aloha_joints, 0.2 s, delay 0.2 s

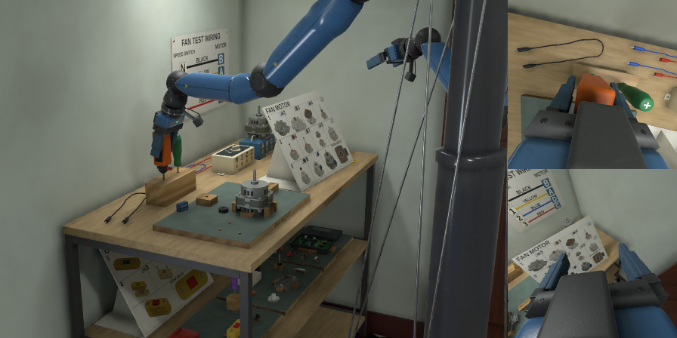R joints -1 -14 144 -1 -65 1, 496 -214 403, 91 0 -42, -1 -100 0, 94. L joints 26 38 51 -3 -72 11, 649 506 165, 25 18 -95, 59 -81 0, 62. Torso joints 817. Base. Camera -1265 1230 713, 84 -46 -29, -48 -88 0
[0.452, 0.666, 0.894, -0.058, -1.250, 0.185, 0.66, -0.010, -0.250, 2.522, -0.015, -1.133, 0.015, 1.00, 0.817, 0.000, 0.000, 0.000]

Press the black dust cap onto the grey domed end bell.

[0.444, 0.439, 1.224, -0.046, -1.395, 0.169, 0.46, -0.012, -0.249, 2.520, -0.016, -1.133, 0.016, 1.00, 0.817, 0.000, 0.000, 0.000]
